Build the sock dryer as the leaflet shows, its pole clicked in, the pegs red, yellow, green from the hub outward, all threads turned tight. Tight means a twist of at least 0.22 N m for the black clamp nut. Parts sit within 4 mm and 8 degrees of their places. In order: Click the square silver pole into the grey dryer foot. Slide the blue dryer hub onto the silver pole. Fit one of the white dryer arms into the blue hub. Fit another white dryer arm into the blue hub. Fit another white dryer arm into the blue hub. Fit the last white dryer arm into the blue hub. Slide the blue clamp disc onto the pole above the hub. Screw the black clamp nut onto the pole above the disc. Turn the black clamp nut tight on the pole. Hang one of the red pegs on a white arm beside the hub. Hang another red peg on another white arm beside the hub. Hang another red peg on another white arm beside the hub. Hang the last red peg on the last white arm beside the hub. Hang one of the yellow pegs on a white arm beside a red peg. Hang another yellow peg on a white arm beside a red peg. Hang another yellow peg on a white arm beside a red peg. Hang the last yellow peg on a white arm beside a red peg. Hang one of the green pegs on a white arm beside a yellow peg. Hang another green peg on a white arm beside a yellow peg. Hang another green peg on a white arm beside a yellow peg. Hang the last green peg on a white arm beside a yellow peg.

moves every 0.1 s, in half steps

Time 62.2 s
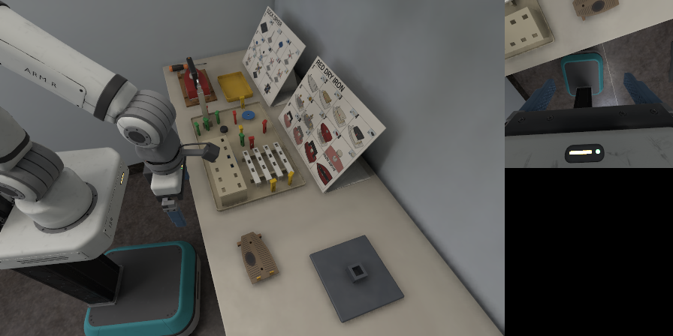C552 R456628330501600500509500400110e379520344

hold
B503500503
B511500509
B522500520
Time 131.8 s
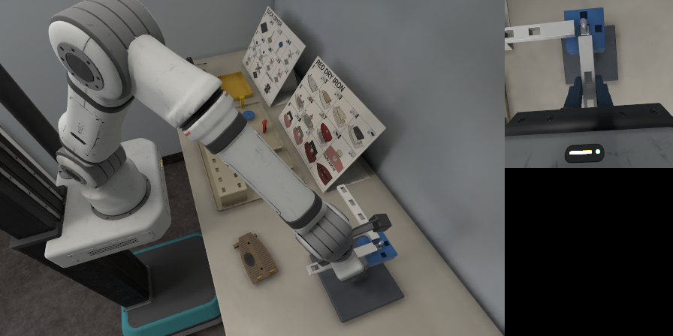C552 R546650304541590513531500405019e456540328

hold
R500500500
hold
hold
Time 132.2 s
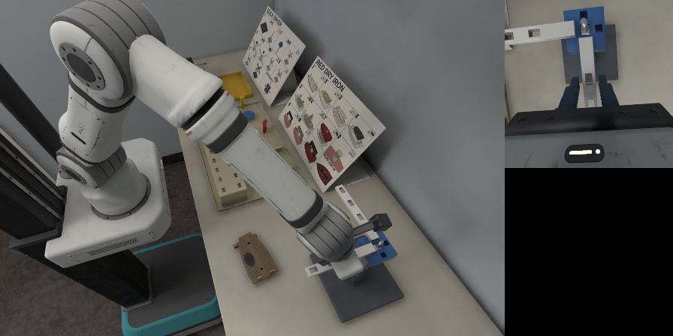C552 R546650304540591513531500405030e456540328

hold
R500484500
R499464502
R495438509498496499500
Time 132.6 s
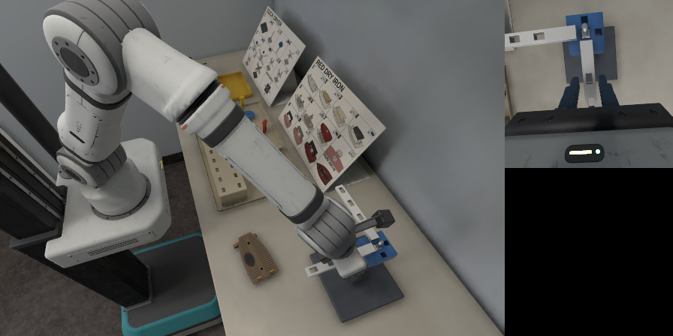C552 R545646304540591513531500405030e455539329

R488426523496492501504
R477442556490480503500
R461472588484466505500
R452504608481458506500
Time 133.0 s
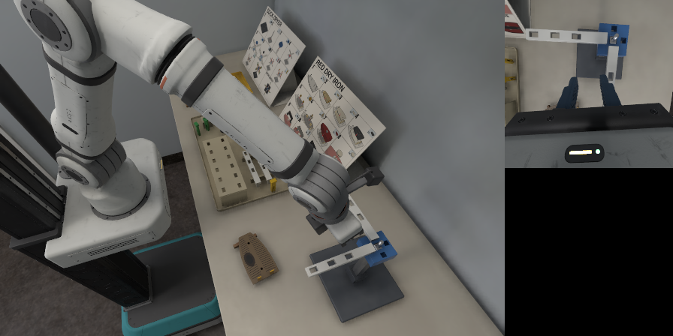C552 R541636314536592512544494410034e447532337

R449522614479454506500
R448534615480454508500
R448536615482454509500
R448536615482452509500
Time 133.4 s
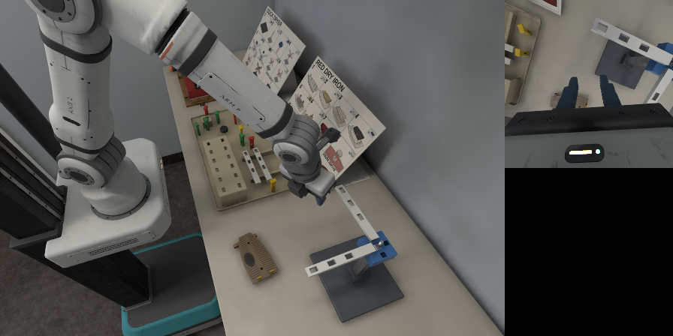C552 R530643341527596508573485434034e443529347

R449538614484452509500
R449544612486452510500
R450552610486452510500
R451558608488450511500
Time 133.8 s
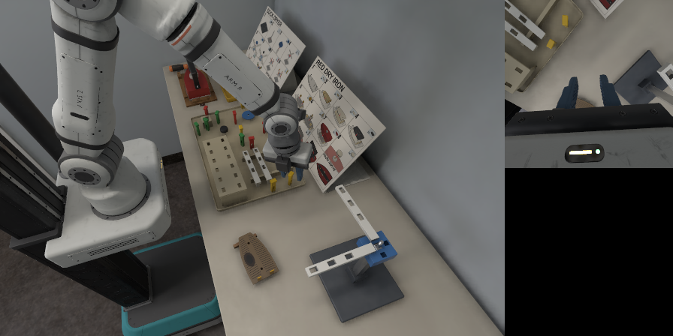C552 R521651361519598506590485460034e444529356

R451562606488450511500
R453568600490452511500
R456572599492452510500
R456576597494452513500
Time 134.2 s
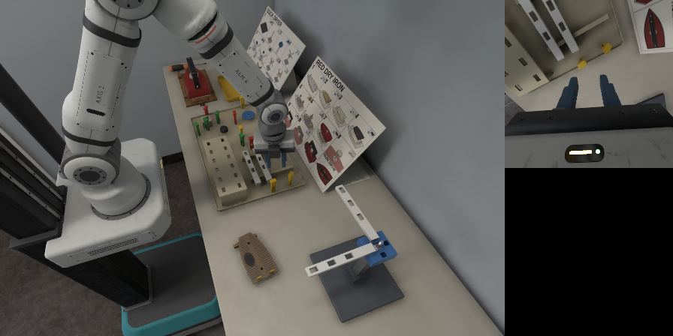C552 R511667385509600503600491499034e451534368

R458578593494452513500
R462580586494456511500
R467576573497462509500
R475562549498474506500
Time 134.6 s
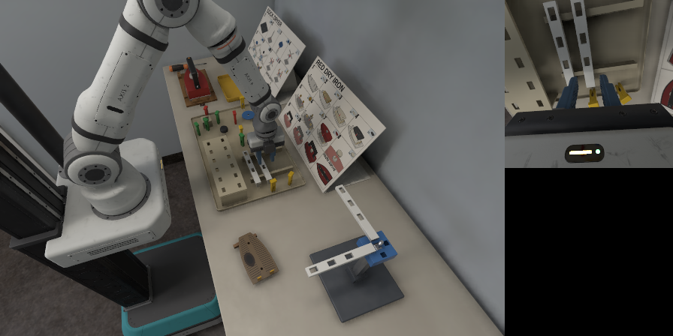C552 R505682401501600500597499526034e460543382

R487544525501486503500
R495522509
hold
hold
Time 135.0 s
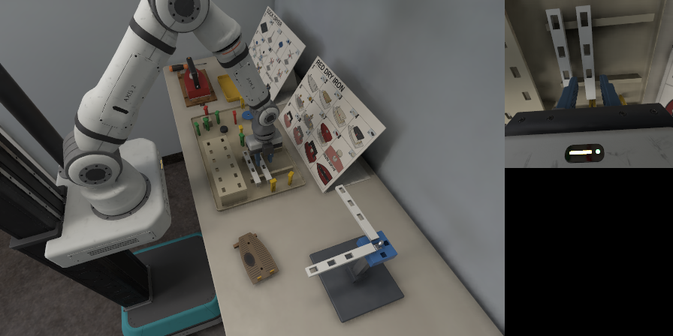C552 R503687404500600500595500532034e463547385

R501510498
R501522498
R500536500
R500542500
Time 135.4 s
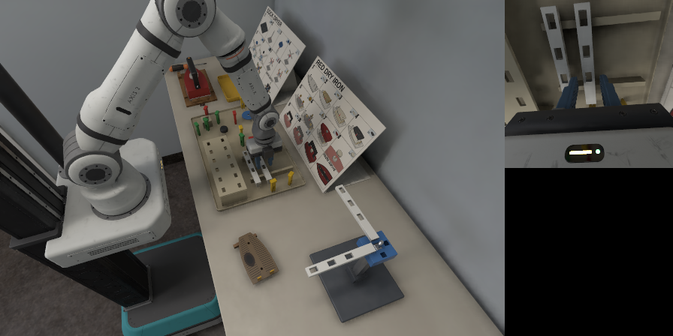C552 R503693404500600500595500532034e466550386

R500538500
R500526500
R500512500
hold
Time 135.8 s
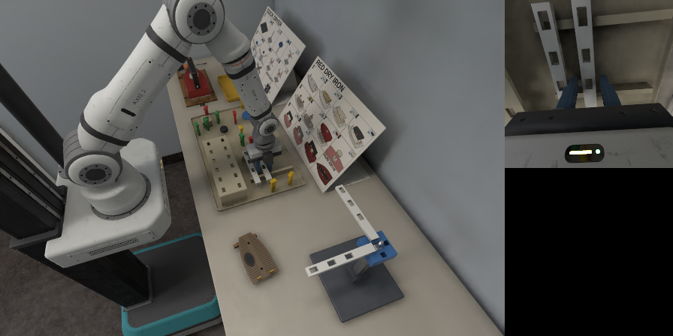C552 R503698404500600500595500532034e469554388

hold
R500498500500500500466
hold
R500500500
hold
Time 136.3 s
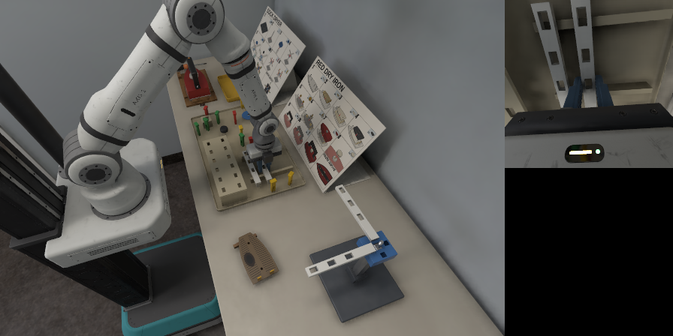C552 R503697404500600500595500532020e469554388

hold
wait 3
R500482500
R501462498
R504432495500506500500
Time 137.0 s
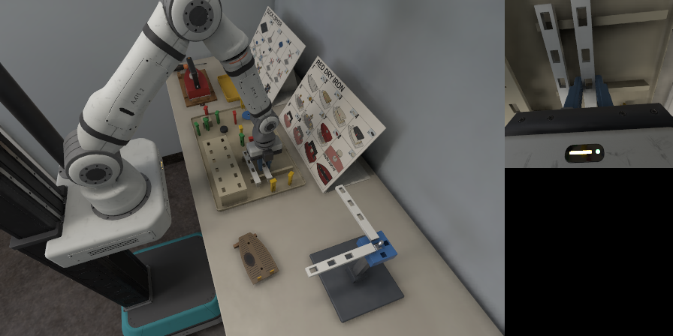C552 R504695404500600500595500532019e467551387

R507412486499512502500
R519404470499526502500
R529412453500540500500
R540424440498552499500
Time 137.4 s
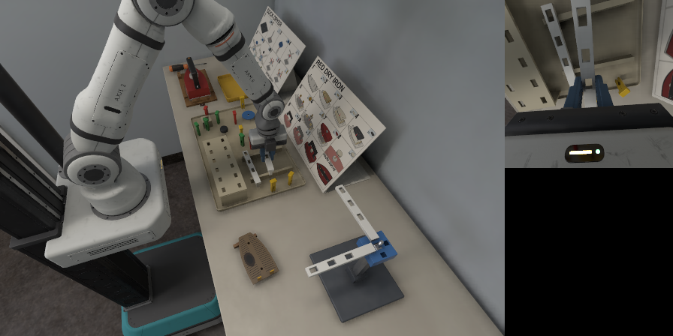C552 R507676399500600501599500515019e458541379

R545434431498560499500
R549442426497564501500
R550444422500566500500
R550446422500566500500
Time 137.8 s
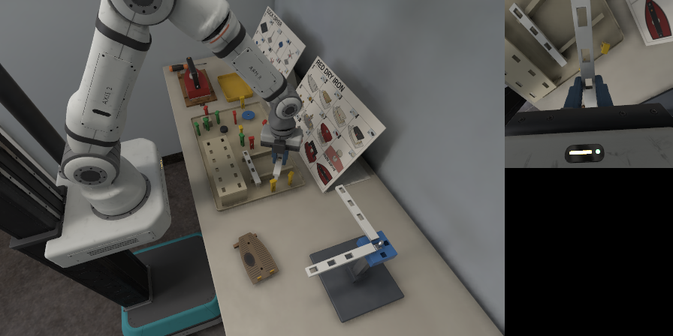C552 R516663383500600500596500471019e455536369

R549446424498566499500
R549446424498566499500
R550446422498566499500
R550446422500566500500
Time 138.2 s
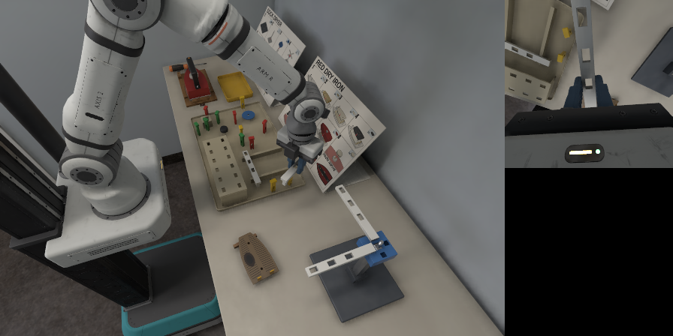C552 R525653369500600500576500435019e454535360

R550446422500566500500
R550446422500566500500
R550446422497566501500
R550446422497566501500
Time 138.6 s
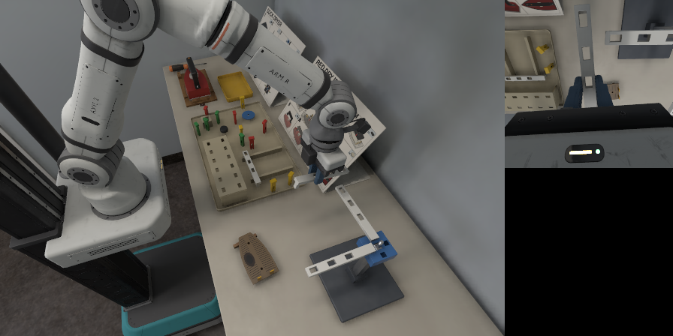C552 R536641351500600500532500405019e456535353

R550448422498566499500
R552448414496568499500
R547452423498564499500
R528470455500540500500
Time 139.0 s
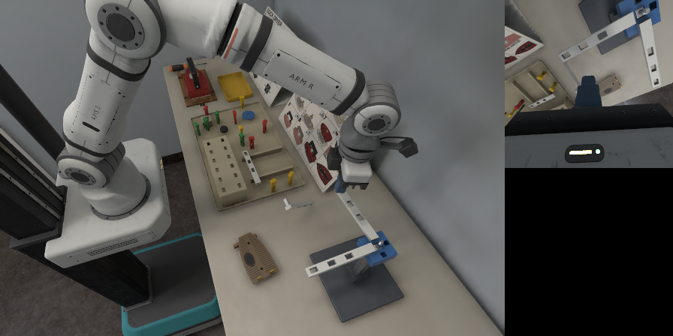C552 R545630334500600500486500401000e460539347

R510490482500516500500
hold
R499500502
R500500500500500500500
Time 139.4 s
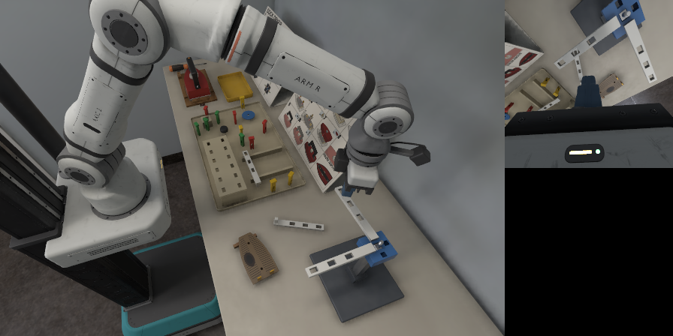C552 R546629332500600500479500402000e460539346

hold
hold
R492508510500490500534
R479518525500478500500
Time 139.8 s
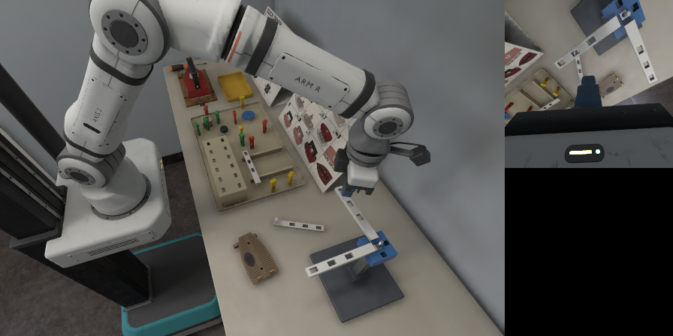C552 R546629333500600500481500402000e460539346

R460536548500458500500
R446552566501442498500
R434564583501428498500
R425570591500420500500
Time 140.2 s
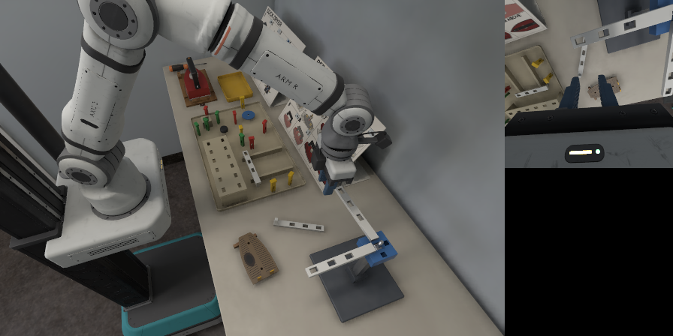C552 R536639345500600500519500402034e456535351

R423572594500416500500
R423572594502416501500
R424572592502416501500
R422574592502416501500
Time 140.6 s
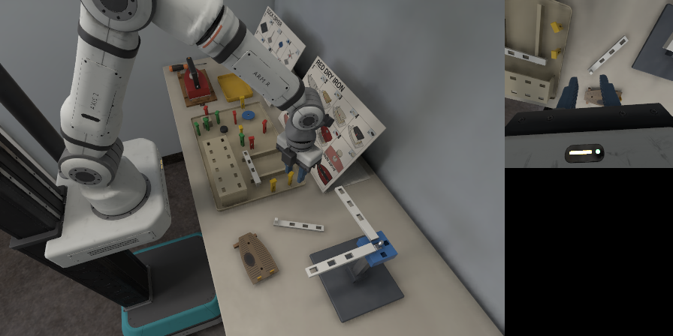C552 R521654365500600500571500430034e453534360

R424574592500416500500
R424572592500416500500
R424572592502416501500
R425574591502418501500
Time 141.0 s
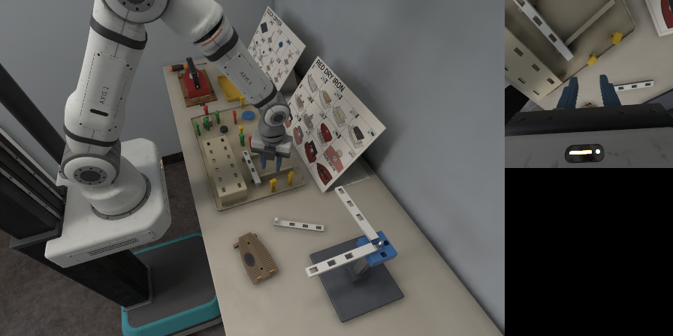C552 R506670385500600499598500482034e454536370

R431574584502424501500
R441572573502436501500
R460560550502456501500
R478546526502476501500
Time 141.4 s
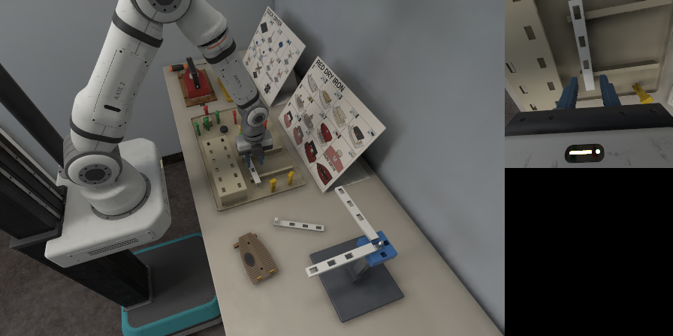C552 R495683399500600500597500525034e458542383

R492524510
R497508501500498500500
hold
hold
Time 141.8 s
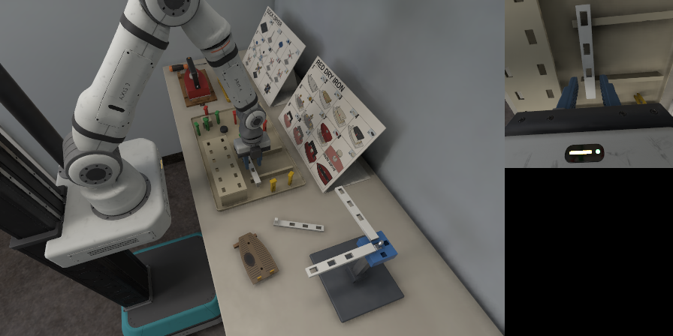C552 R494687401500600500595500532034e460544385

R500510500
R500522500
R500536500
R500544500
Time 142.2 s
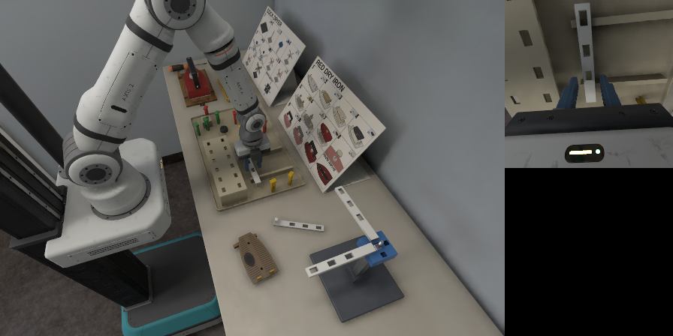C552 R494691401500600500595500532034e463547386

R500538500501500498500
R500526500
R500512500
hold
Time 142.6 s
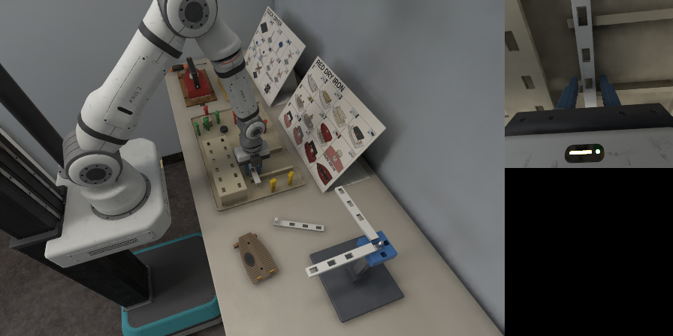C552 R494698401500600500595500532034e466551388

hold
R500498500500500500466
hold
hold
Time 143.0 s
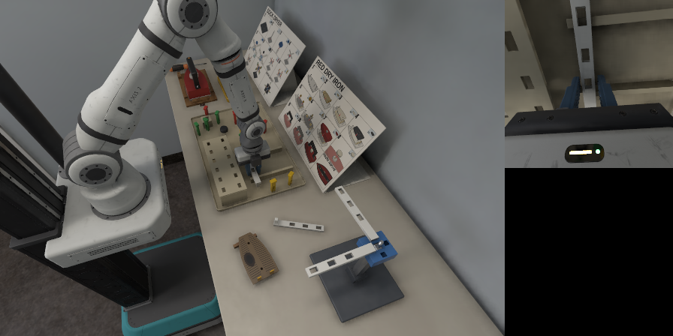C552 R494697401500600500595500532027e466551388

hold
hold
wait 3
R500488500
R501472496500504500500
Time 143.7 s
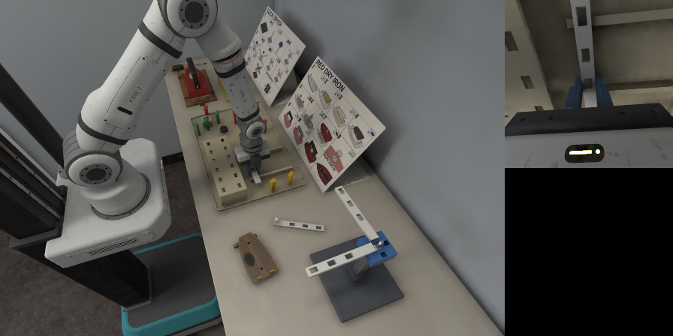C552 R494697401500600500595500532019e466550388

R513456481500518500500
R526448462500534500500
R540442444500548500500
R547438436500556500500
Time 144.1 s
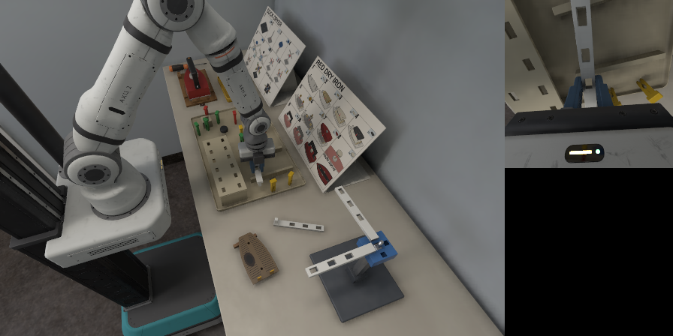C552 R498687394500600500599499511019e462544380

R551436431500562500500
R553436431500562500500
R552438429499562502500
R551438431499562502500
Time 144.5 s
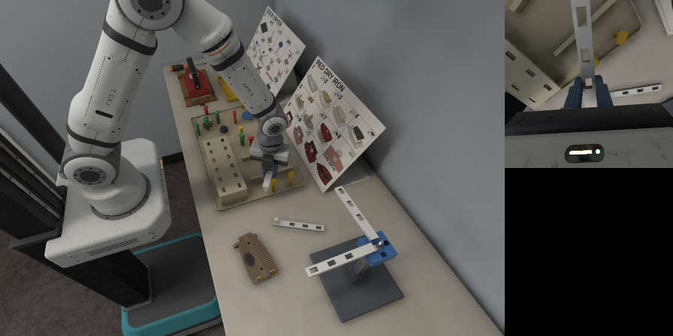C552 R509674380500600501595500468019e458538368

R551438431498562499500
R551436431498562499500
R554436430498562499500
R554438430500562500500
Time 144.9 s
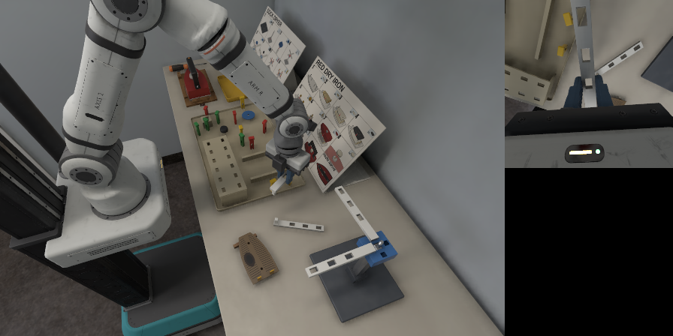C552 R519660365501600500571500430019e455535360

R551438431499562502500
R551436431499562502500
R553436431498562499500
R554438430498562499500
